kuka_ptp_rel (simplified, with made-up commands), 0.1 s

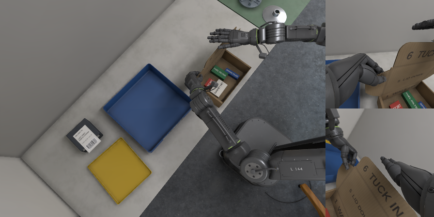R joints 46 15 -51 92 21 -54 30, 611 45 1121, 31 24 -92, 81 44 39, 24, tips 47 87 63, 23 120 81, 3 127 89, -15 122 82, -34 104 71. L joints 36 35 -34 73 82 -43 17, 630 177 1048, 0 -74 -67, -100 0 0, 1, tips 13 -31 105, 18 -44 106, 3 -45 106, -10 -44 103, -23 -47 92. Torso joints 909. Base. Camera 493 603 1986, 16 -21 -96, -77 -64 1

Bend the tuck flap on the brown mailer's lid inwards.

R: GRIP(24.2)
L: GRIP(0.0)
L: SET_thumb({thumb_x 0.0, thumb_y -1.5, thumb_z -1.7})
L: SET_index({index_x -0.8, index_y 2.9, index_z -1.8})
L: SET_middle({middle_x 0.0, middle_y -1.8, middle_z -0.8})
L: SET_little({little_x 0.0, little_y 4.5, little_z 0.0})
